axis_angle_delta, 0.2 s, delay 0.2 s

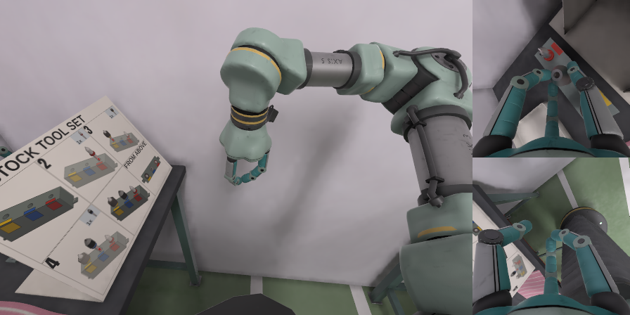R 418 -177 180, 17 -1 -99, -99 0 -17, 24, tips 0 -43 146, 7 4 147, -8 4 147. L 664 296 157, 53 -42 -74, -69 -72 -8, 28, tips 0 39 157, 12 -1 147, -14 -5 147. Base. Camera 107 -33 488, 74 -31 -60, -39 -92 0

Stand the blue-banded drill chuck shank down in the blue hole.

right position: 0.0 0.0 0.0; rotation: 0.10 -0.99 -0.05 0.1; gripper: 2.3; thumb: 0.0 0.0 0.1; index: -0.1 0.0 -0.1; middle: 0.1 0.1 0.0
left position: 0.0 0.0 -2.6; rotation: -0.96 0.27 -0.03 0.1; gripper: 1.2; thumb: 0.0 -1.5 -0.2; index: -0.3 0.4 -0.2; middle: 1.0 1.3 -0.8
base: 0.0 0.0 0.0
